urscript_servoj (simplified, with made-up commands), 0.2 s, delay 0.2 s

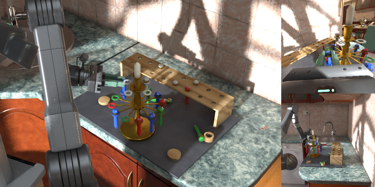R joints -37 45 109 -74 87 155, 510 53 180, 41 -90 -17, -91 -42 0, 20. Torso joints 496. Base. Camera -538 -454 996, 74 30 -60, 38 -92 0
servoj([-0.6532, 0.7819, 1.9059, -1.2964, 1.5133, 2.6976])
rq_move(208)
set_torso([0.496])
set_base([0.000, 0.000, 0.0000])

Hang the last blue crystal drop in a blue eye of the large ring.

servoj([-0.6527, 0.8551, 1.9070, -1.3031, 1.4928, 2.7773])
rq_move(180)
set_base([0.000, 0.000, -0.0001])
